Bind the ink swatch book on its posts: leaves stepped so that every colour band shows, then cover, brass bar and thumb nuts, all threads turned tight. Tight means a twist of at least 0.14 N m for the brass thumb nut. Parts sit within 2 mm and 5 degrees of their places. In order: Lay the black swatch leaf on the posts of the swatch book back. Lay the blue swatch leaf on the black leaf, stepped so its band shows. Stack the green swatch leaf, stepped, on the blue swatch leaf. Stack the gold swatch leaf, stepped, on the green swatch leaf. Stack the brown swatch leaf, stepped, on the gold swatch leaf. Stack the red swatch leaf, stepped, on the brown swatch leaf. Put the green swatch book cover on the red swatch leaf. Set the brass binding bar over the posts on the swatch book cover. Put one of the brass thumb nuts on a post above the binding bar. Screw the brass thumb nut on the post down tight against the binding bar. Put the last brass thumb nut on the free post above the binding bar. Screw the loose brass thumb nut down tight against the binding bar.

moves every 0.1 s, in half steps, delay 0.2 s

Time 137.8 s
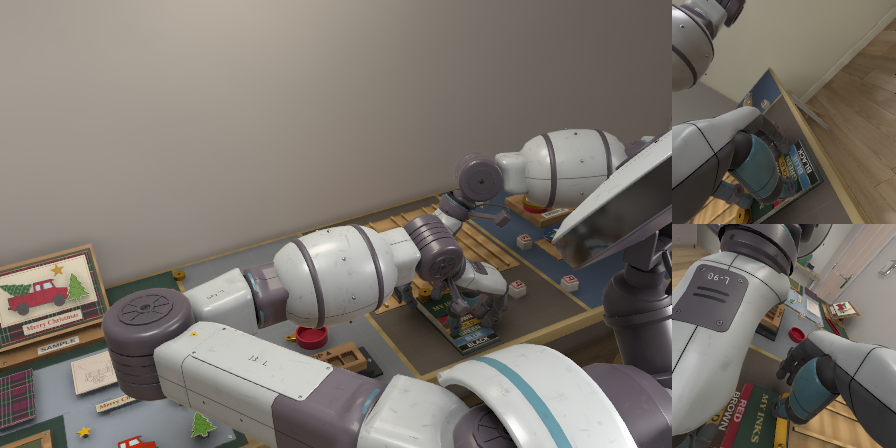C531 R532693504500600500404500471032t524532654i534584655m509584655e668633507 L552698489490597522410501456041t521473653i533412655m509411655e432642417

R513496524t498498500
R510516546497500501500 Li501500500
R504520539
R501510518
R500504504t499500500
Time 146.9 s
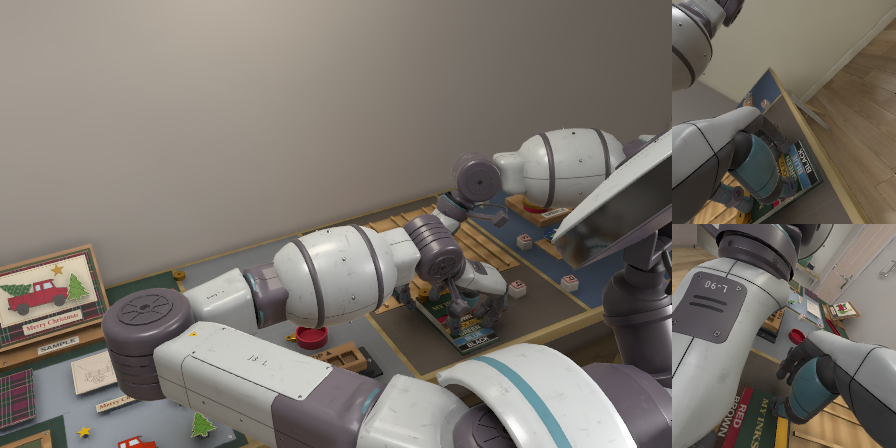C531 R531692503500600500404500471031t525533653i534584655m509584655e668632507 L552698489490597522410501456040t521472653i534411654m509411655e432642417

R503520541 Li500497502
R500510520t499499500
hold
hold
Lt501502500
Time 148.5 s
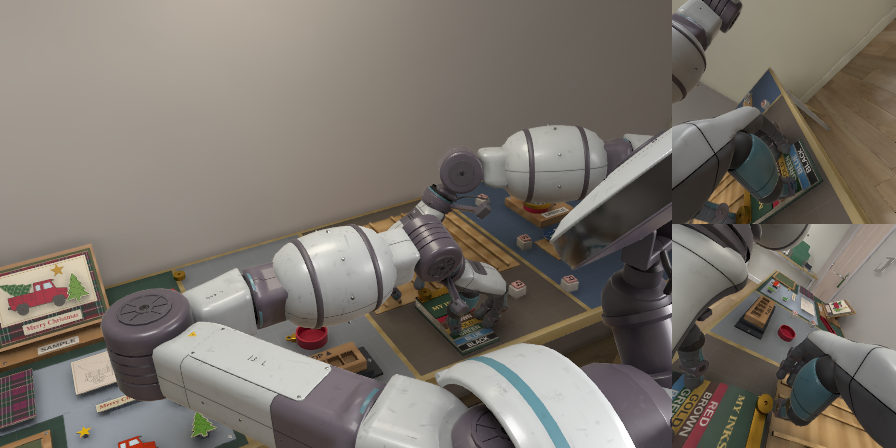C531 R525692512499600499404499471031t519532653i534584655m509584655e661634509 L552698489490597522410501456040t521472653i534411654m509411655e432642417

R521504488t506498501
R516504483
R511506481t508501500
R505506480
R500504480t505505499e505492498 Lt502501501
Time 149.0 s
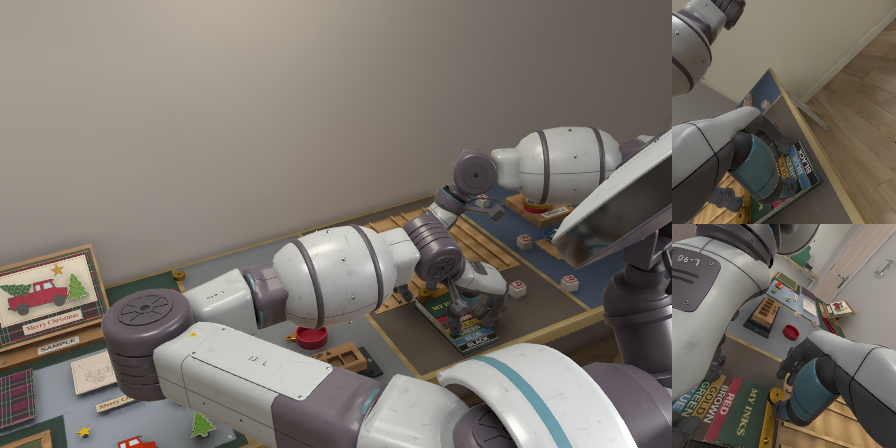C531 R531692509499600500404499471035t519529654i534584655m509584655e667634507 L552698489490597522410501456041t521473653i534412654m509411655e431642417

R495502482t502505499
R494500484t500505499
R504490486
R516482494t497500500
R515496520t497499500
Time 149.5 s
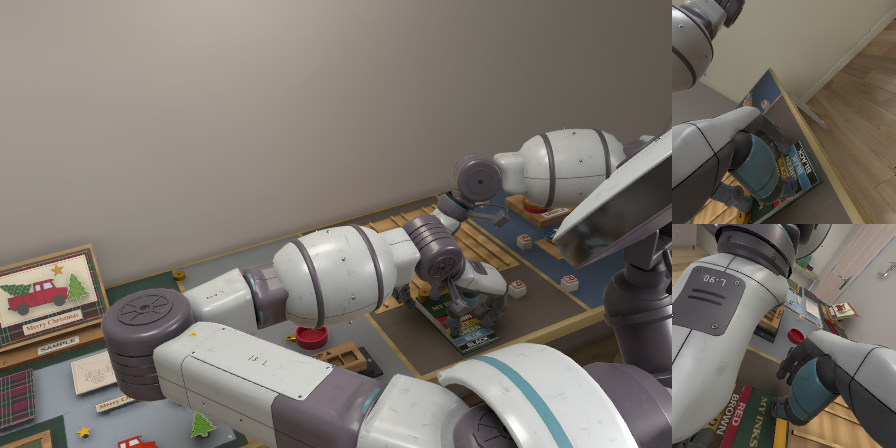C531 R531692504499600499404499471032t525532653i534584655m509584655e667633507 L552698489490597522410501456040t521472653i534411655m509411655e432642417

R509516544
R504520539
R501510518
hold
hold
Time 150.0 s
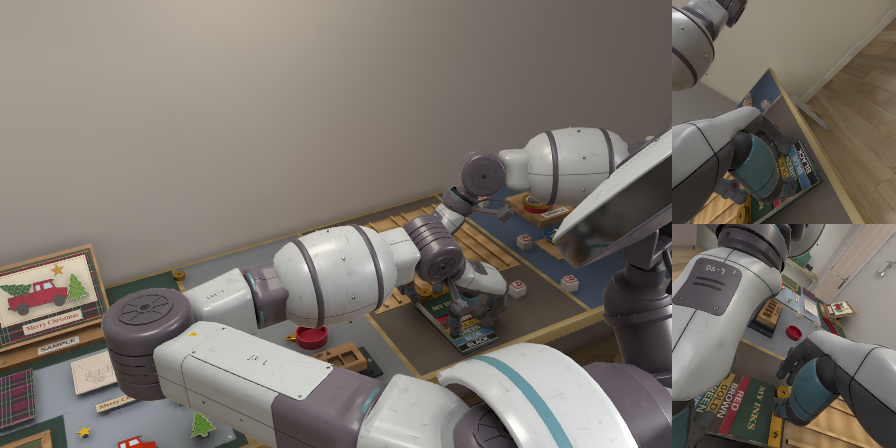C531 R534692509499600499404499471031t522532653i534584655m509584655e670634506 L552698489490597522410501456041t521473653i534412655m509411655e432642417

hold
Lt501501500
R499502502500496500500
R500502504500468500500e477508507
R500504504498436499500
R498504504499418497500
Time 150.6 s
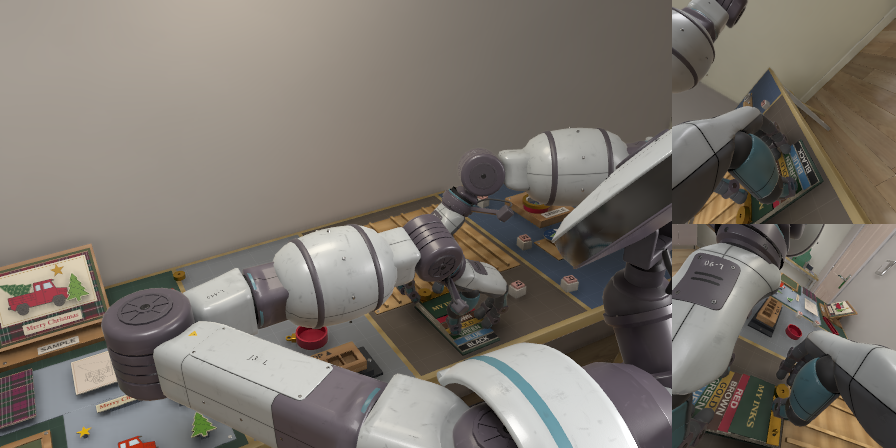C531 R534692509499600499405499470031t522532653i534584655m509584655e670635507 L552698489490597522410501456041t521473653i534412655m509411655e432642417

R497504503499406497500e409524522
R497502501498398499500e393512521
R497502501498394499500
R497502503499394497500e385498511
R497502501502394496500
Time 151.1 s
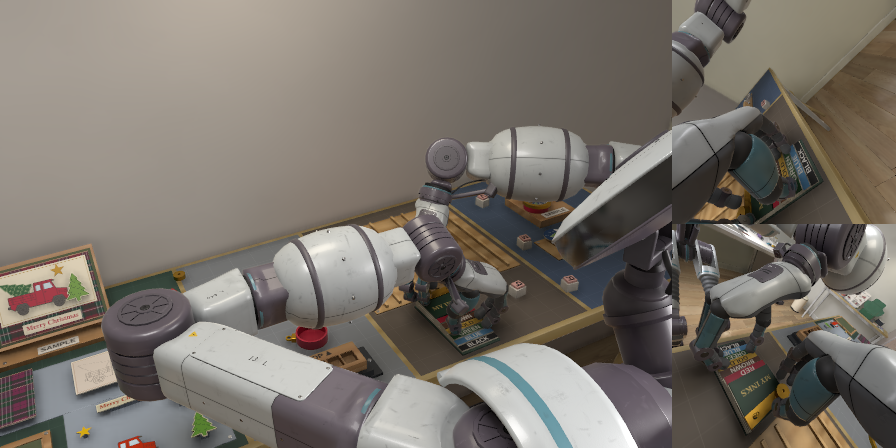C531 R534693509499600499452499412032t522532653i534584655m509584655e651641511 L552698489490597522410501456041t521473653i534412655m509411655e432642417

R496500500502394496500e394462502
R496504500502394496500e405412496
R497502503502414496500e425398492
R501500503502456496500
hold
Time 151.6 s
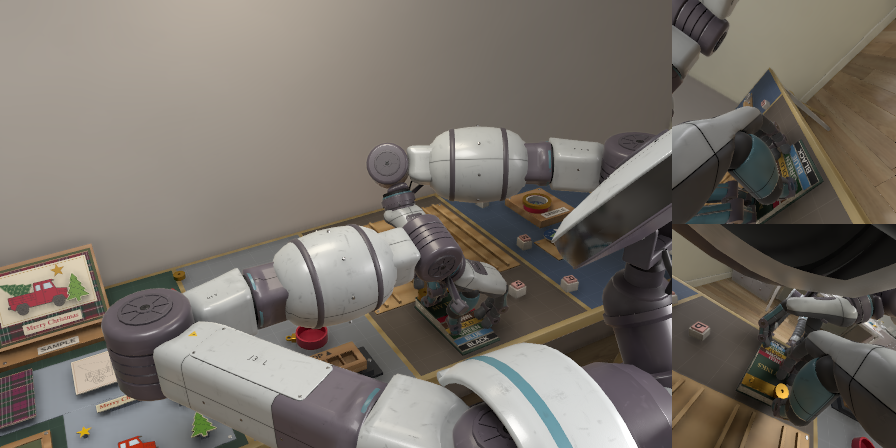C531 R534693509500600499546499411032t522532653i534584655m509584655e624633512 L552698489490597522410501456041t521473653i534412655m509411655e432642417

R502504505501498498500
R498502504t499502500i500497500m500497500
Rt499505500i500493500m500493500 Li501497501
Rt499508500i500490500
Rt500509501i499494500m500495500
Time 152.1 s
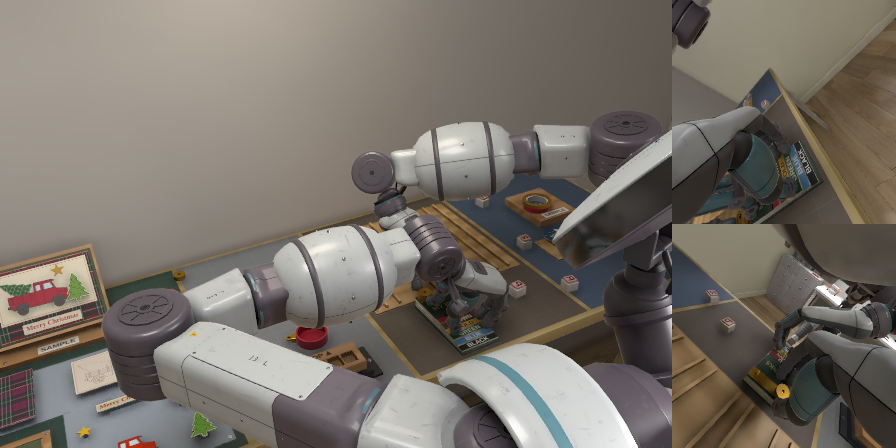C531 R534693509501600500563499422031t522532653i534584655m509584655e619626511 L552698489490597522410501456041t521473653i534412655m509411655e432642417

Rt500499500
Rt501502499i499499499m500498499
Rt501509497i499496498m499496498
Rt501511497
R501504503498518499500t501508498i500498499e505474498
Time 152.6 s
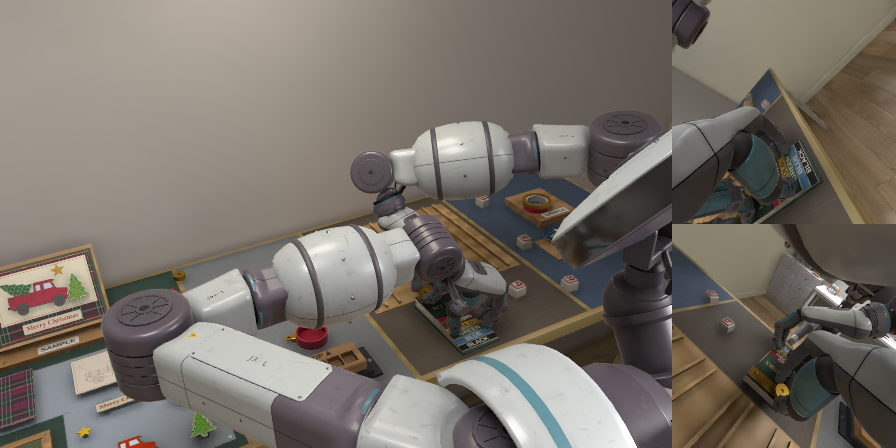C531 R534693509502600500563499422019t521536653i533575654m509576654e619626511 L552698489490597522410501456041t521473653i534412655m509411655e431642417

R501504503500556500500t501509497i500497499e531464499 Lt502500501i501498500
R502504501500586500500t501511497i500496499m500498499
R502506501499596502500t501512497i499495499m500497499
R503506503498596504500t502514496
R501504503499598502500m500497499e603504497
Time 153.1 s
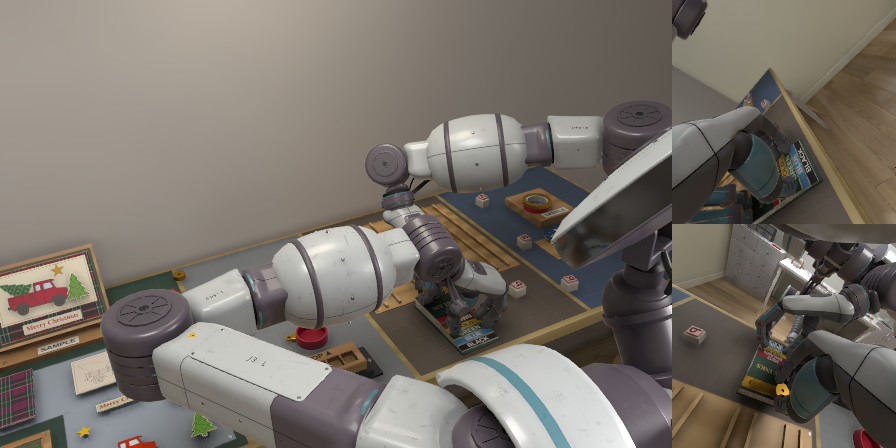C531 R534693509502600500523500403016t520538653i534574654m508574653e625622511 L552698489490597522410501456040t521472654i534411654m509411655e432642417

R501506503499598502500t503514496i499493498m500494498e603488490 Li500499501
R502506501498598504500 Lt501501500
R504504502498598504500e597474481
R503506503498596504500
R501504503500578504500t501508498i499496499m500497499e564454476
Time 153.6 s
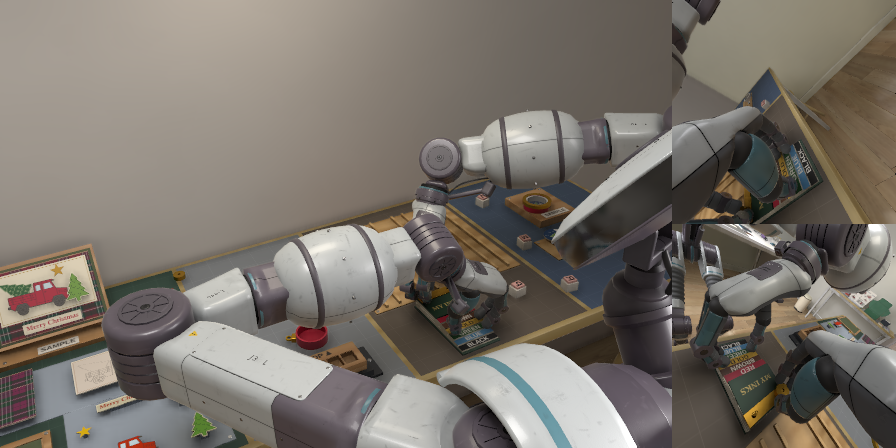C531 R534693509501600499438500422015t520539652i534574654m509574653e650622510 L552698489490597522410500456041t521472654i534411655m509411655e432642417

R502500501501542503500t500501500i500499500m500499500
R501500503t500499500i500501500m500501500
hold
R501502503t500499500m500500499 Li500499500
Rt500498500i500501500m500501500 Lt502500500
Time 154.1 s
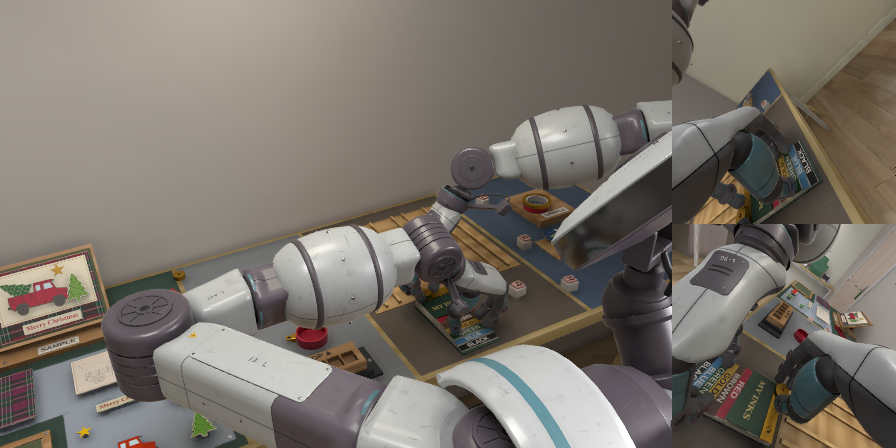C531 R534693509500600500410500456017t520538652i534576655m509576654e663612506 L552698489490597522410501456041t521473653i534411655m509411655e432643417

Rt500495500i500504499m500504499
Rt501494501i499508500m500508500
Rt501496501i499508500m500509500
Ri500504501m500505501
R499502502497484501500m500501501
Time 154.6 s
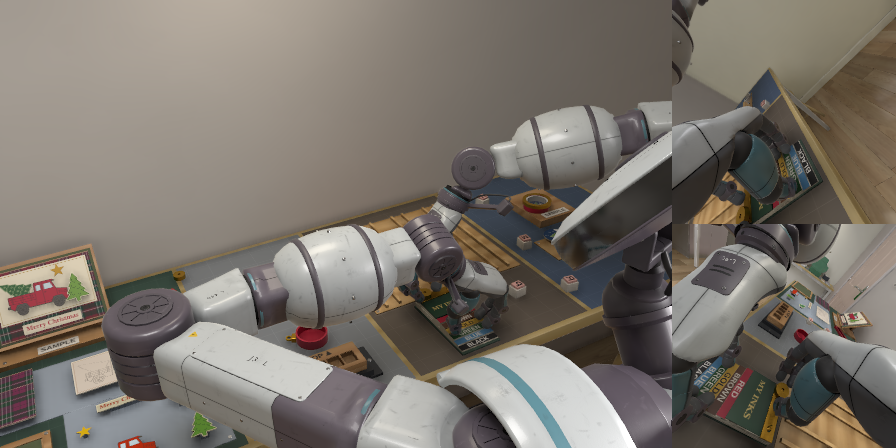C531 R534693509500600500410500456029t520533653i534582654m509582653e663613506 L552698489490597522410500456041t521473653i533411654m509411655e432643417

R497502501497448501500
R497504501498418499500e436552524
R497502503500406500500e415536522 Li501500501
R495500502500404500500e401520518
R497502501499402497500
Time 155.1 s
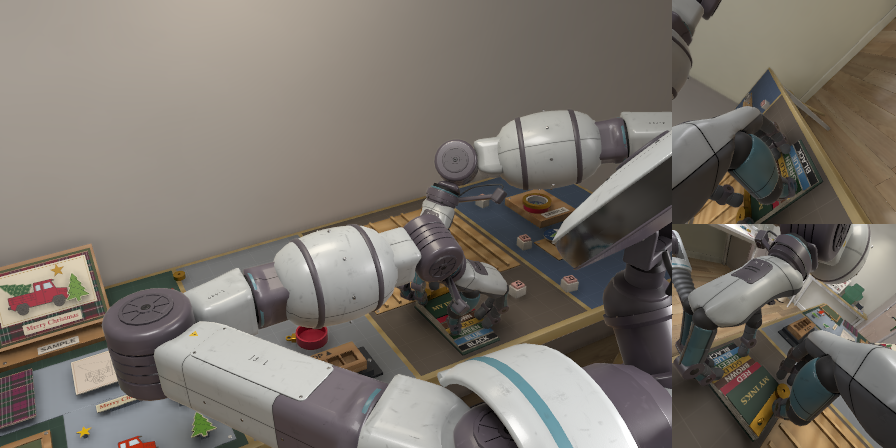C531 R534693509499600499436498423032t521532653i534584655m509585655e657620509 L552698489490597522410500456041t521473653i534411654m509411655e432642417

R497502501499402497500e392510510
R497504501501404498500e399500504
R497502501501404498500e403494500
R497504501502402496500 Lt502499500
R497506501502418496500e426478493 Li500499500
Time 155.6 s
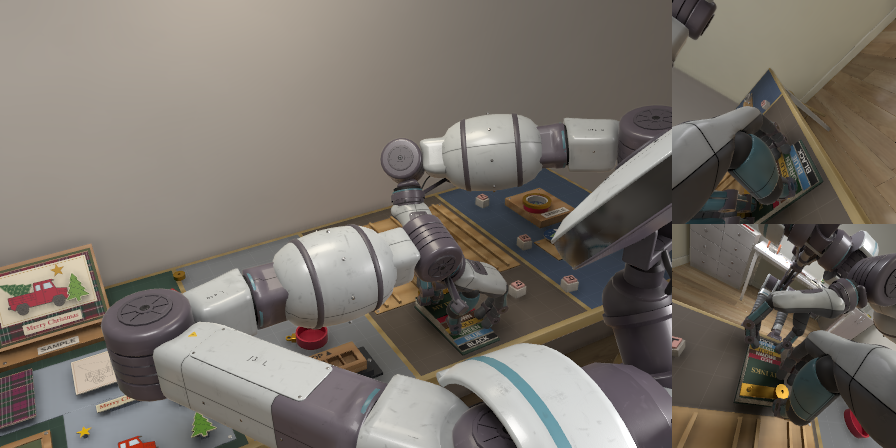C531 R534693509499600498521498402032t521532653i534584655m509585655e632625512 L552698489490597522410501456041t521473653i534412655m509411655e432642417

R499504502502454496500
hold
hold
Rt501503500i500496500m500497500
Rt501507500i500494500m500494500
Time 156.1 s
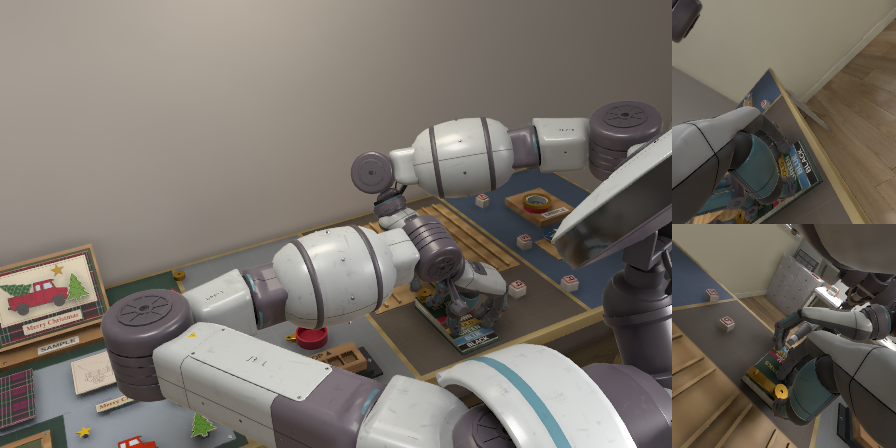C531 R534693509501600498563498423032t521532653i534584655m509585655e619622511 L552698489490597522410501456041t521472653i534411655m509411655e432642417

Rt500510500i500494500m500491500
Rt500499500i500494500m500495500
R499502502i500494500m500495500
Rt500505498i499498499m500500499
Rt501513497i499497498m500497498
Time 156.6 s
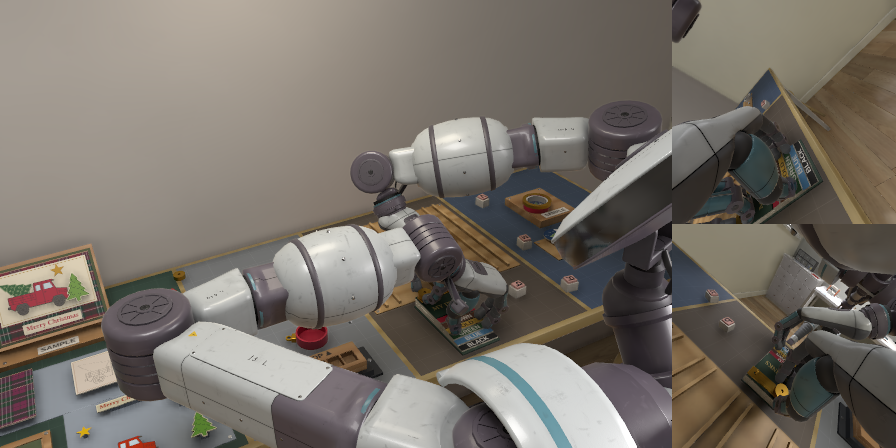C531 R534693509501600499563498422022t521535654i534576655m509577655e618621511 L552698489490597522410501456041t521473653i534411654m509411655e432642417

Rt501516497i499496498m500496498 Li500500501
R499502502500514500500t501516497
R500504500500552500500t501516496i499494499m500496499e536502503
R502506501500584500500t502517495i499493497m500496498
R504506502497596501500e579508506
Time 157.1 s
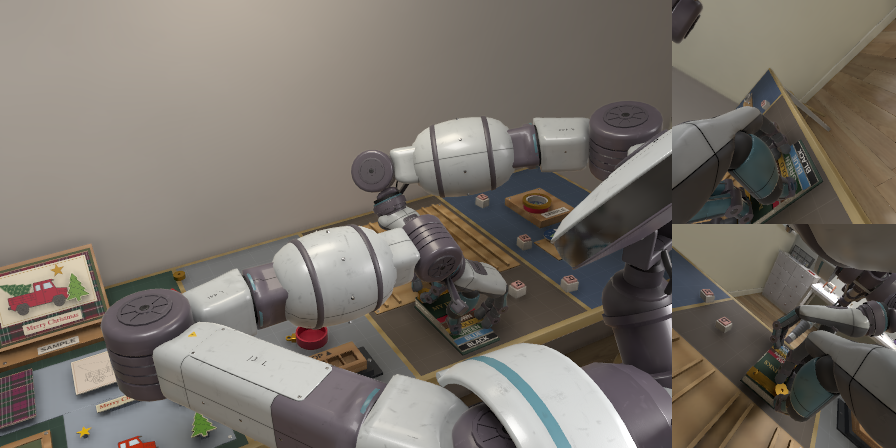C531 R533693509501600499556499417015t521538653i534575654m509573653e619622511 L552698489490597522410501456040t521472653i534412655m509411655e432642417

R502508501497596501500e592500501
R502506501497596501500i499494499e598498497
R502506501497598501500e603494492 Li501500500
R504506502499598502500e603484486
R502506501499598502500e597472481
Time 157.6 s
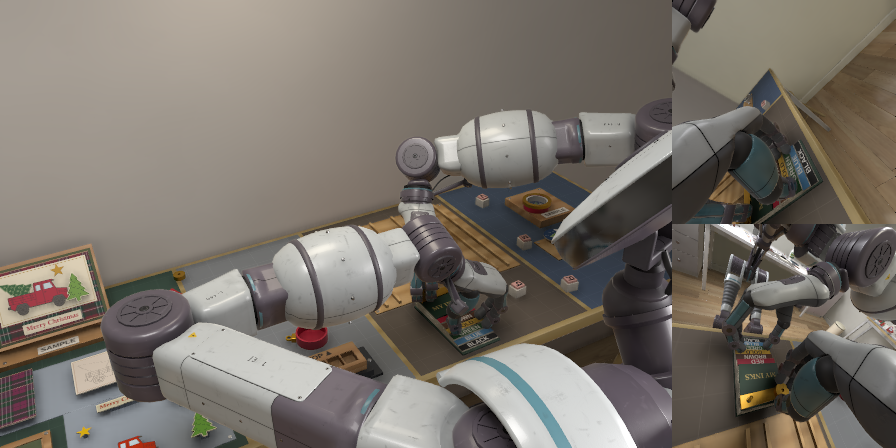C531 R533693509501600499472499404015t520539653i534574654m509574653e639621511 L552698489490597522410501456040t521473653i533412655m509411655e431643417

R502506501499598502500
R502504501498582504500t503509498i499496499m500497499e568458476
R502502501498544504500t501501500i500499500m500499500
R500500500499514502500t501499500i500501500m500501500 Li500499500
hold
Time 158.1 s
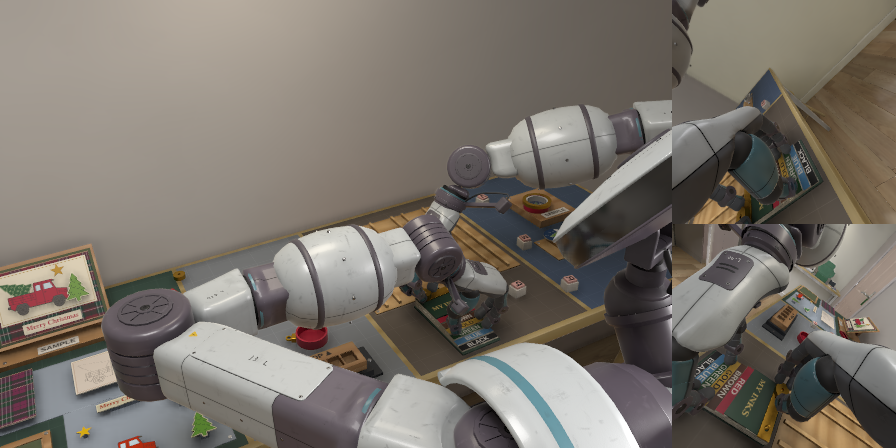C531 R534693509499600499411499454015t519539653i534574654m509575653e661612506 L552698489490597522410501456041t521473653i534412655m509411655e432642417

Rt501499500i500501500
Ri500502500m500501500
Rt500496500i500505500m500504500
Rt501492500i500508500m500509500
Rt501494500i499507500m500509501
Rt501497500m500504501
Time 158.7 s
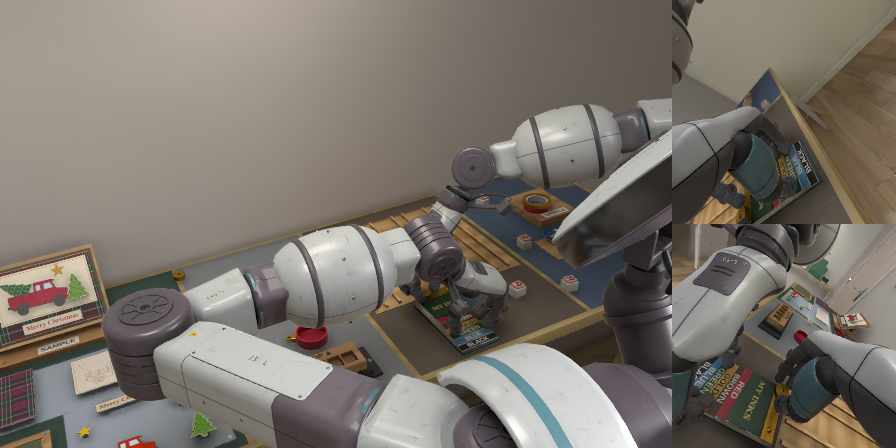C531 R534693509499600499410498456020t520537653i534577654m509577653e663611506 L552698489490597522410501456040t521472653i534411654m509411655e432642417

R501502503500486500500t501500500
R499502502500448500500e468536516 Lt501499501i500500501
R497502503499418497500 Lm500501500
R495502502499406497500e410540524
R497504501498402499500e403526519
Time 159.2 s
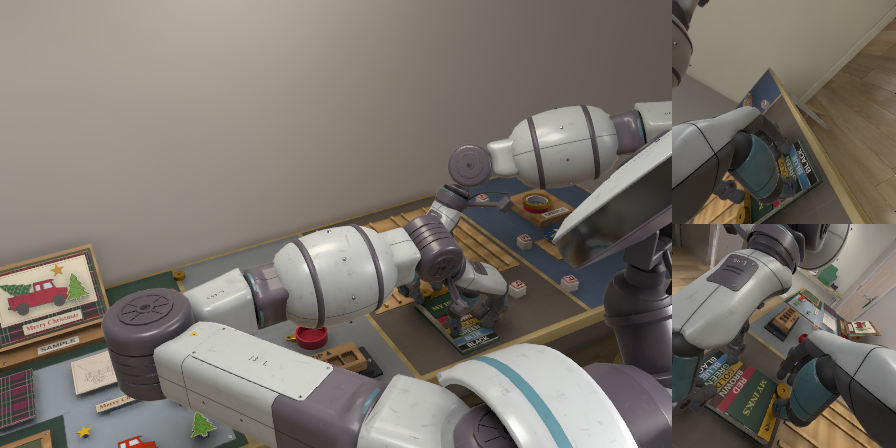C531 R534693509499600499419498442033t521531653i533584655m509584654e660615507 L552698489490597522410500456040t521473653i533412654m509411655e432642417

R497502501498402499500 Lm500499500
R497502501499404497500e399512509 Lm500499500
R497500503502404496500e400498502 Lt502500500i501500500
R497502501502402496500e404492498
R497504501502402496500
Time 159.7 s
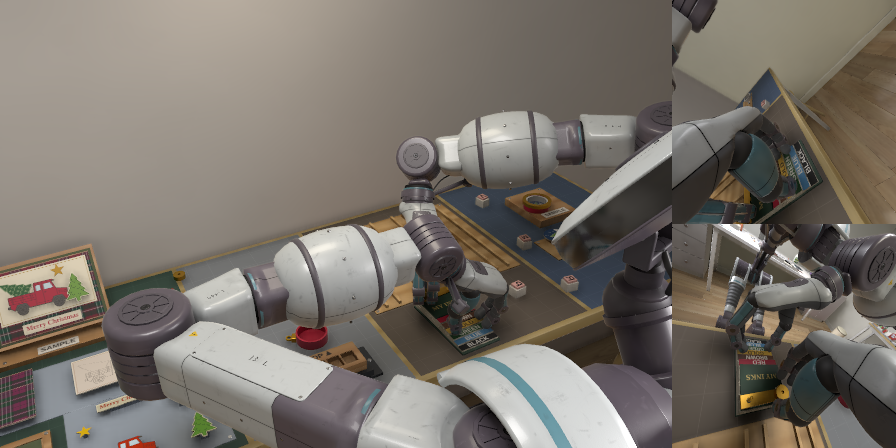C531 R534693509499600498494498400033t521531653i533584655m509584654e637623512 L552698489490597522410500456040t521472654i533412655m509411655e432642417

R497506501502418496500e434494494
R498504504501454498500 Lt501500500
hold
R501502503 Lt501500499
R499502502t500502500i500498500m500498500
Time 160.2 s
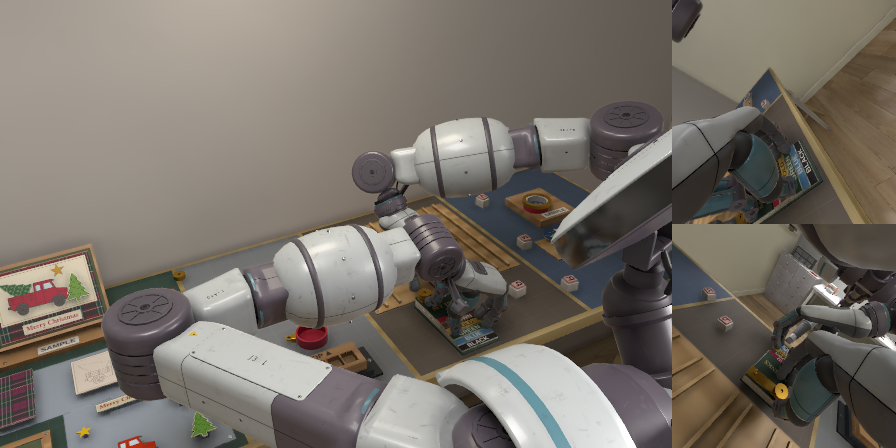C531 R533693509500600499563499422033t521531653i533584655m509584654e619622511 L552698489490597522410501456040t521472654i534411655m509411655e432642417

Rt500506500i500494500m500494500
Rt500509500i500491500m500491500
Rt500509500i500495500m500495500
Rt500498500i500495500m500495500
Rt501502499i500499500m500500499 Lt501500501
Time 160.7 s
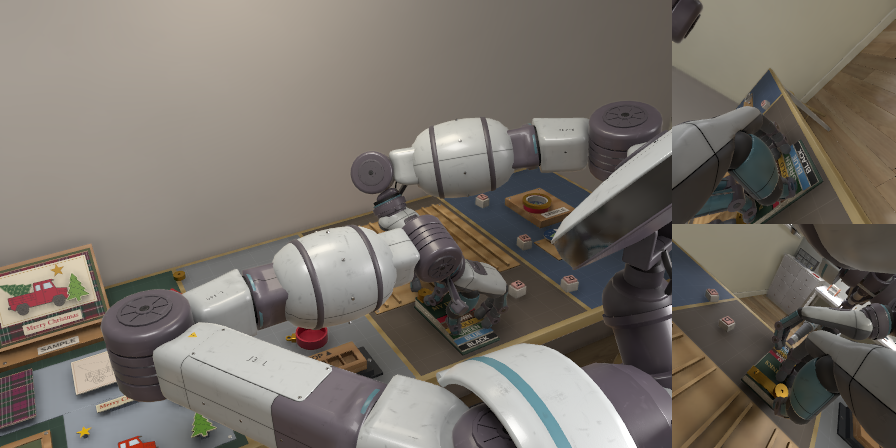C531 R534693509501600499563499423023t521535653i534579655m509579654e619622511 L552698489490597522410501456041t521473653i534412655m509411655e431643417

Rt501508498i500497499m500498499
Rt501515496i499495498m500496498
R499502502498514499500t502517496i499494498m499494498
R500504500498552499500t502517495i499494498m499494498e531502503
R502506501500584500500
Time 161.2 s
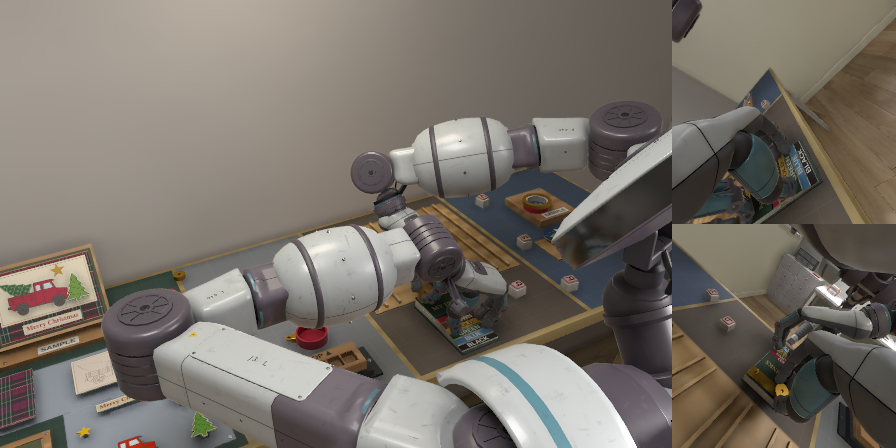C531 R533693509501600499562499422017t521537653i533574654m509574653e619622511 L552698489490597522410501456040t522472653i534412655m509411655e432642417

R502506501500596500500i499493498m500497499e582508505
R502506501498596499500t503516496e588500501
R502506501497596501500
R502506501499598502500e603492492 Lt501500500
R504506502499598502500 Lt501500500
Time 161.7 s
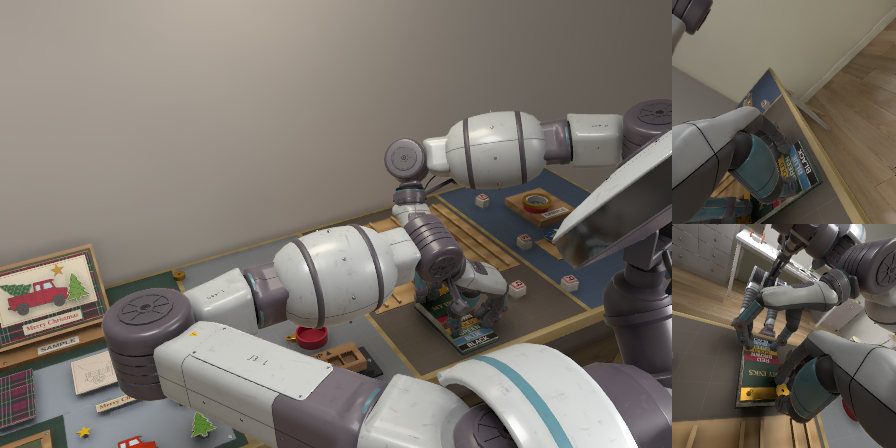C531 R533693509501600499490499400014t518538653i534573654m508573653e634622512 L552698489490597522410501456040t521472653i534412655m509411655e432642417

R502506501499598502500t507515496m500495498e599474482 Lt501500500e502508501
R501506503498598504500e590458476 Lt500499500i500499500e500508500
R501504503498584504500t505509498i499497499m500496499 Lt500500501
R502502501498546504500t501501500i500499500m500499500 Lt500500501
R499502502499516502500t500499500i500501500m500499499 Lt501500500
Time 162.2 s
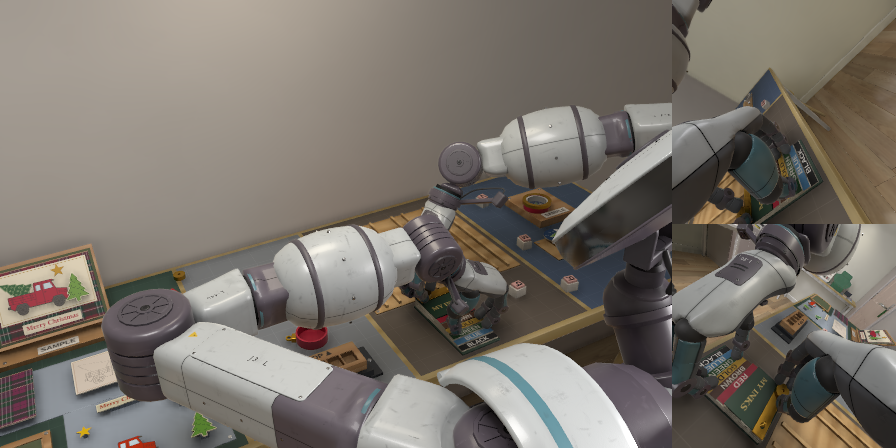C531 R534693509500600499417500445014t517540652i534573654m509575654e658615508 L552698489490597522410501456040t521472653i533412654m509411655e432643417

Rt500498500m500500499
Ri500502500 Lt501501500
R501504503t501498500i500502500m500501500
Rt501496500i500505500m499504500
Rt503493500i500510500m500508500 Li501500501
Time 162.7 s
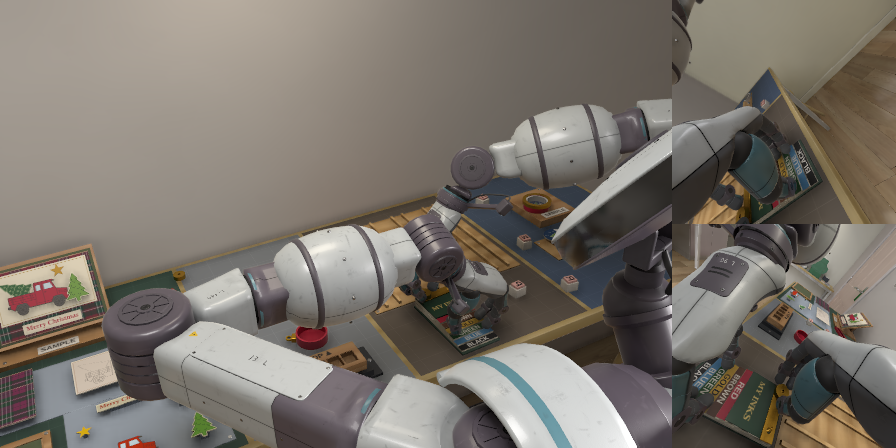C531 R534693509499600499410499456017t516538652i534574654m509576654e663611506 L552698489490597522410500456040t521472653i533411654m509411655e432642417

Rt503495501m500509501
Rt503498501i499505501m501505501
R499502502500484500500e489506504
R498502504500448500500
R498504504500418500500t501500500e436548524
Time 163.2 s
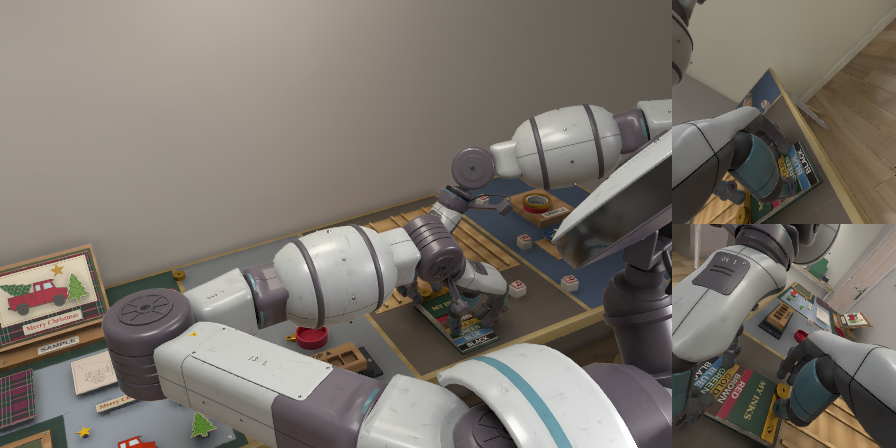C531 R534693509499600499411499455033t520531653i534585654m509585654e663612506 L552698489490597522410501456040t521473653i534412655m509411655e432642417

R498506504498406499500
R497502503499402497500e403530519 Li500499501
R497504501499402497500e397518514 Lt501500500i500498501
R497502501501402498500e395506509
R497504501501402498500
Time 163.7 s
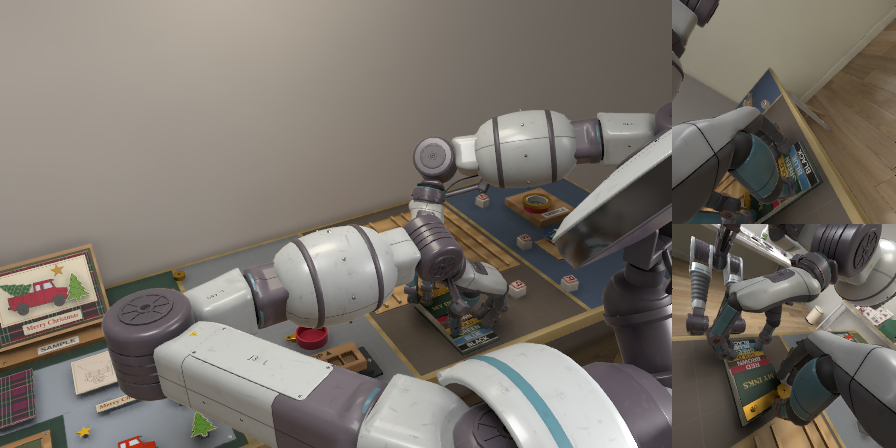C531 R534693509499600499468498405032t521532653i533584655m509585654e647621511 L552698489490597522410501456040t521473653i534412655m509411655e432642417

R497502503502404496500e406496499 Li501498500
R498504504502404496500e412488495
R499502502502418496500
R497502501502454496500
Lt501501500
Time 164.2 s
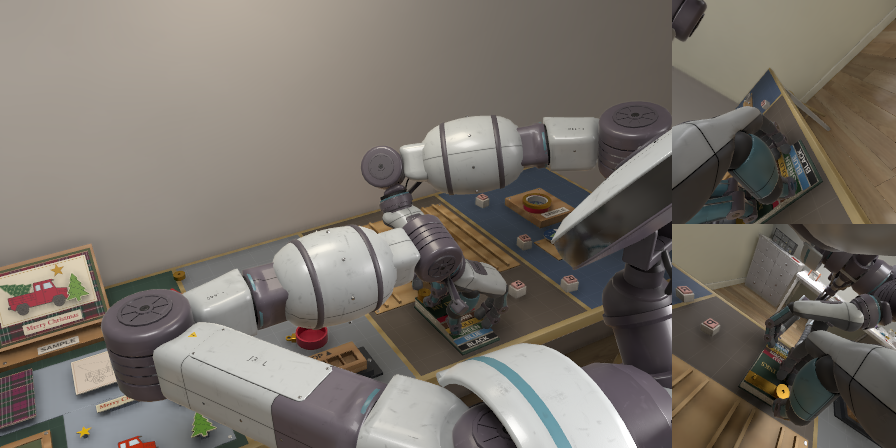C531 R534693509500600499553499415032t521532653i533584655m509585654e623622511 L552698489490597522410501456040t521472653i534412655m509411655e432643417

hold
Rt500503500i500497500m500497500
Rt500505500i500494500m500495500
Rm500495500
Rt500499500i500494500m500495500 Li500498501
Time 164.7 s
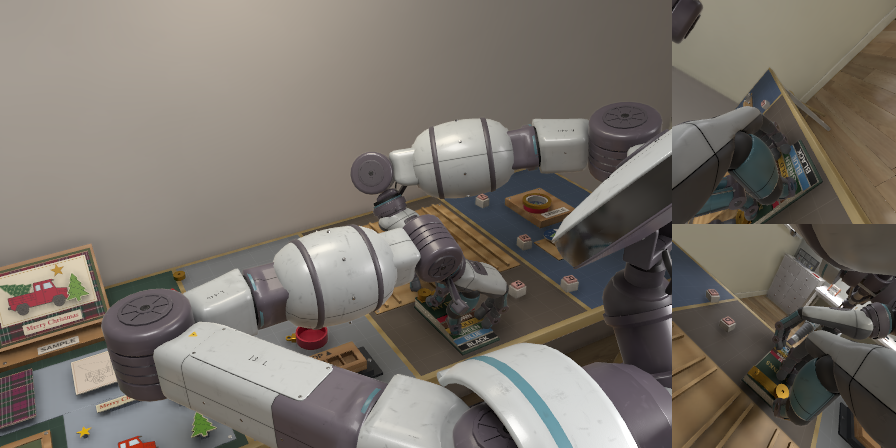C531 R534693509501600499563499423030t521533653i533583655m509583654e619622511 L552698489490597522410501456040t521473653i534412654m509411655e432642417

Ri500494500m500495500
Rt500499500i500494500m500495500
Ri500494500m500495500
Ri500499500m500495500
Rt501506499i500496499m500498499
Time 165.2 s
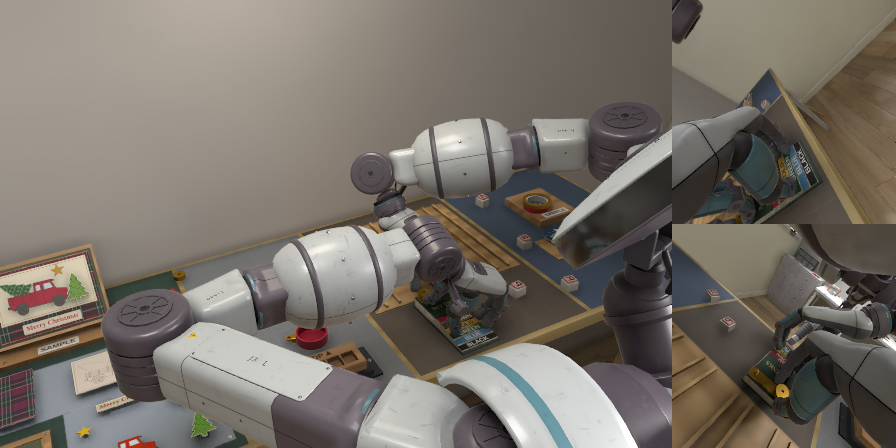C531 R534693509501600500563499423021t521533653i534574655m509575655e619622511 L552698489490597522410501456040t521473653i533412655m509411655e431643417

Rt501512497i499494497m499497497
Rt502517496i498491497m499494497 Lt502500501
Rt502517496i498491497m499494497
R501502503500516500500t502517496i498490497m500494498
R501504503500554500500t502518495i498489496m500493497e533502504
R501506503499588502500t503520494i498488496m500492497e566506506 Lt502501500i501498500
R501506503499602502500t506523494i498488496m499490496e586506504
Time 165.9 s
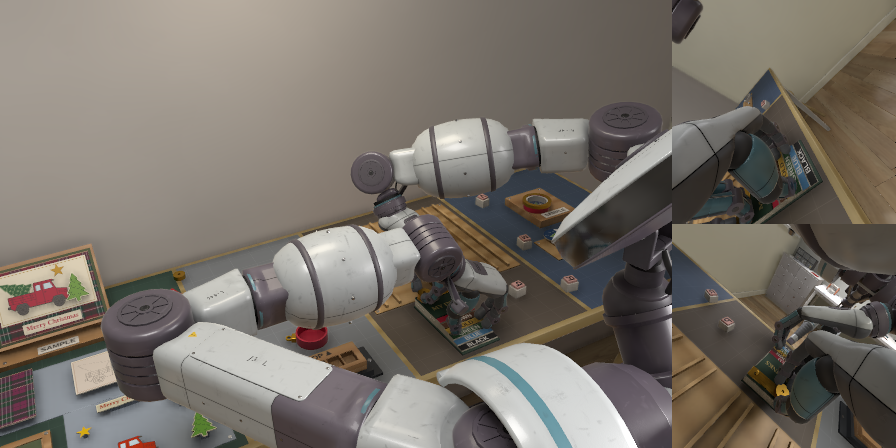C531 R534693509501600500560499420016t520536653i534572655m509572653e619622511 L552698489490597522410501456040t521472653i533412655m509411655e432642417

R500506504497604501500t508524493i498488495m499489495e599502499
R500508504497604501500m499488495e604496495 Lt502501500
R500508504499604502500t510523493e606488489
R502506505499602502500e609484484
R503506503498586504500 Le501502503
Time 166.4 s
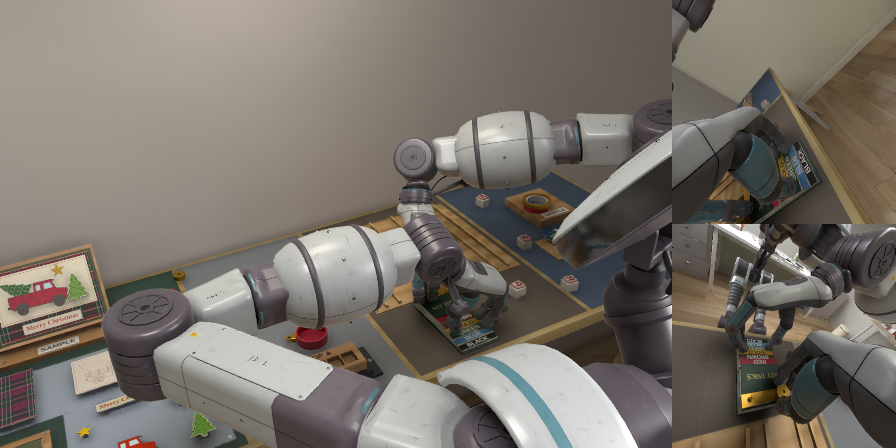C531 R534693509501600499476500403015t516537652i535570654m509575654e640621511 L552698489490597522410501456040t521472653i534411654m509411655e432642417

R501506503498550504500t510521494m499486494
R500506504498518504500t511521494i497491497m499484493 Lt502501501i501498501
R498508504499506502500
hold
hold
